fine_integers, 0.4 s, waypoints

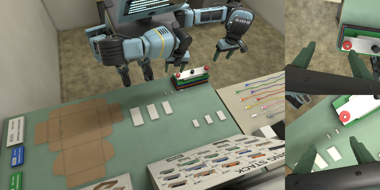R 367 58 179, 0 0 -100, 46 89 0, 70. L 409 349 181, 0 0 -100, -23 -97 0, 70. Base. Camera 817 -348 867, -47 23 -85, 44 90 0
36660,5846,17910,-7356,-30536,0,7004,40948,34873,18131,31197,-3639,38,6957,0,0,0

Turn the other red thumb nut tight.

done
